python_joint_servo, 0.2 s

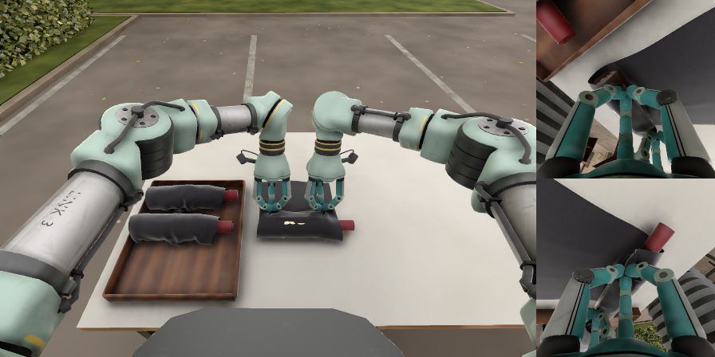R joints 87 22 -99 71 141 -112 -95, 519 -138 883, -32 0 -95, -95 0 32, 1, tips 0 -10 144, 7 4 143, -7 4 143. L joints 89 1 -107 55 -99 106 18, 518 -9 882, -33 0 -94, 94 0 -33, 0, tips 0 10 144, 6 -4 143, -5 -3 143. Torso joints 359. Base. Head 0 45. Camera 109 -1 1396, 70 0 -71, 0 -100 0
right.servo_j([1.521, 0.381, -1.734, 1.247, 2.465, -1.954, -1.657])
right.gripper.move(0.001)
right.move_thumb(0.000, -0.010, 0.144)
right.move_index(0.007, 0.004, 0.143)
right.move_middle(-0.007, 0.004, 0.143)
left.servo_j([1.561, 0.012, -1.862, 0.967, -1.730, 1.851, 0.311])
left.gripper.move(0.000)
left.move_thumb(0.000, 0.010, 0.144)
left.move_index(0.006, -0.004, 0.143)
left.move_middle(-0.005, -0.003, 0.143)
torso.move(0.359)
base.move(0.000, 0.000, 0.000)
head.move(0.002, 0.784)

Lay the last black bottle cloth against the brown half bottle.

right.servo_j([1.515, 0.386, -1.729, 1.256, 2.434, -1.936, -1.660])
right.gripper.move(0.010)
right.move_thumb(0.000, 0.007, 0.134)
right.move_index(-0.014, -0.008, 0.128)
right.move_middle(0.014, -0.008, 0.127)
left.servo_j([1.558, 0.017, -1.860, 0.980, -1.741, 1.829, 0.332])
left.move_thumb(0.000, -0.001, 0.138)
left.move_index(-0.006, 0.003, 0.135)
left.move_middle(0.005, 0.003, 0.136)
head.move(0.003, 0.784)
